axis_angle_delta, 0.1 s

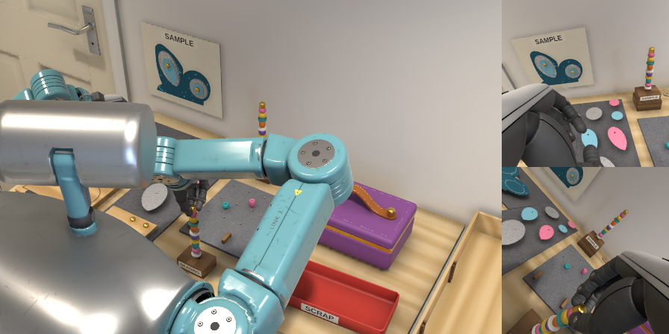R 426 60 173, -1 0 -100, 99 11 -1, 6, tips 15 36 124, 23 57 125, 6 57 124. L 512 281 220, 18 -47 -87, -94 -35 0, 10, tips 18 -29 106, 18 -65 108, 6 -44 74. Base. Camera -341 -551 1026, 68 41 -61, 52 -85 0

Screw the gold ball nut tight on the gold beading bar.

right position: 0.0 0.0 0.0; rotation: 0.00 0.00 -1.00 5.5; gripper: 0.0; thumb: 0.3 2.3 -1.1; index: -0.2 -1.2 -0.5; middle: -0.1 -1.1 -0.6
left position: 0.0 0.0 0.0; thumb: 0.0 0.1 0.0; index: 0.0 0.0 0.0; middle: 0.0 0.0 0.0
base: 0.0 0.0 0.0
